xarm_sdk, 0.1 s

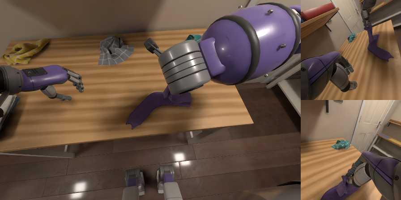R 393 -118 956, 23 19 -95, 54 -84 -3, 0, tips 14 37 124, 22 49 125, 4 49 125, -12 47 122. L 379 229 942, 6 -7 -100, -66 74 -9, 29, tips 15 -25 124, 21 -69 125, 4 -69 125, -13 -69 121. Base. Head -6 63. Camera 147 -6 1300, 45 -4 -89, -10 -100 0
right.set_servo_cartesian([392.9, -117.9, 955.6, -178.1, -17.3, 32.2])
right.set_gripper_position(0)
right.move_thumb(13.5, 37.4, 124.2)
right.move_index(22.1, 49.3, 125.4)
right.move_middle(3.7, 48.9, 125.4)
right.move_ring(-12.5, 46.9, 121.8)
left.set_servo_cartesian([379.0, 229.0, 942.4, -174.8, 0.1, -138.2])
left.set_gripper_position(258)
left.move_thumb(15.0, -24.8, 124.1)
left.move_index(21.0, -68.8, 125.4)
left.move_middle(4.1, -69.2, 125.1)
left.move_ring(-12.7, -69.3, 121.3)
base.move(0.0, 0.0, 0.0)
head.move(-5.6, 63.0)

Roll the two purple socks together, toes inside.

right.set_servo_cartesian([388.9, -108.4, 946.1, -178.6, -16.3, 32.8])
right.move_thumb(18.6, 66.5, 110.9)
right.move_index(18.6, 30.9, 116.5)
right.move_middle(4.5, 41.0, 120.6)
right.move_ring(-12.4, 47.4, 121.7)
left.set_servo_cartesian([379.2, 228.9, 942.5, -174.8, 0.1, -138.2])
left.set_gripper_position(259)
left.move_thumb(14.5, -24.7, 124.6)
left.move_index(21.0, -68.9, 124.7)
left.move_middle(4.1, -69.6, 125.0)
head.move(-5.6, 62.9)
